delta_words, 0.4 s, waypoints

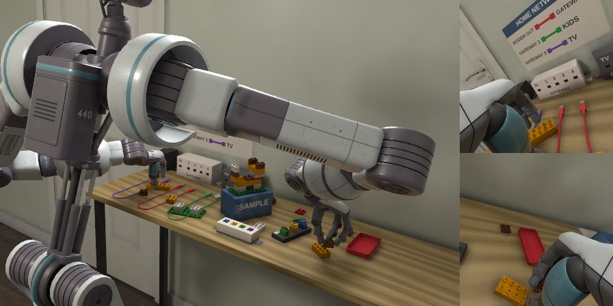R 334 698 1366, 0 100 -1, 96 0 29, 16, tips 23 37 153, 30 67 153, 6 81 155. L -241 701 1799, 11 94 32, -14 34 -93, 46, tips 21 -24 153, 30 -91 154, 6 -91 154. Base. Camera 1547, 2 31 95, 100 -5 0

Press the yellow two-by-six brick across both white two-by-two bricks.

R up 1 tipaway 0 close 15t497510497i500498499m501489496 L left 18 down 2 away 26 tipaway 0 close 1t500500500i500500500m500500500 B500501500
